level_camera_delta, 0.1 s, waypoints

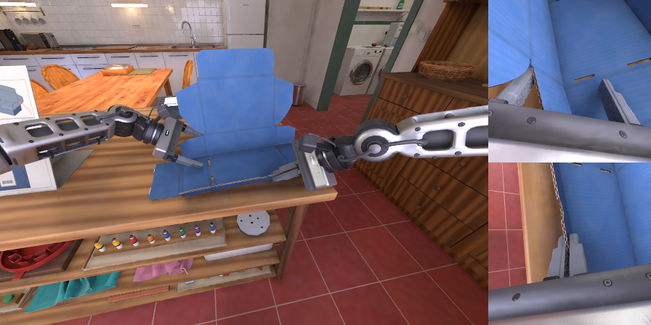R 83 292 322, -65 68 33, -21 -58 79, 3. L -132 297 442, 81 55 19, -7 42 -91, 85. Base. Head 0 38. Camera 335, 0 61 79, 100 0 0

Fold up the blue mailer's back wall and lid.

R500501507481501493497 L488506505488490499501 B500500500 E502500
